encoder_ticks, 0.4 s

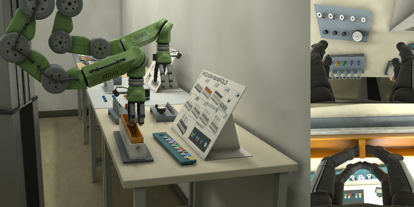R joints -23 -30 65 72 127 139 44, 399 -62 947, -1 0 -100, -27 96 0, 6, tips 18 -10 146, 18 11 146, -18 5 143, -18 -5 143. L joints 16 -16 84 45 120 148 -149, 484 314 1042, 0 0 -100, 31 -95 0, 126, tips 18 74 147, 18 -74 147, -18 -74 147, -18 74 147. Torso joints 815. Base. Camera 576 -1543 1384, -7 97 -23, 100 7 0
1789,1712,2790,2869,3498,3625,2554,6,18,-10,146,18,11,146,-18,5,143,-18,-5,143,2231,1867,3002,2559,3409,3735,356,126,18,74,147,18,-74,147,-18,-74,147,-18,74,147,815,0,0,2048

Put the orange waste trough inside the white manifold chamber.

1789,1739,2717,2879,3546,3556,2603,0,18,10,135,18,-19,129,-18,-18,130,-18,18,130,2231,1866,3002,2560,3409,3735,356,126,18,74,147,18,-74,147,-18,-74,147,-18,74,147,815,0,0,2048
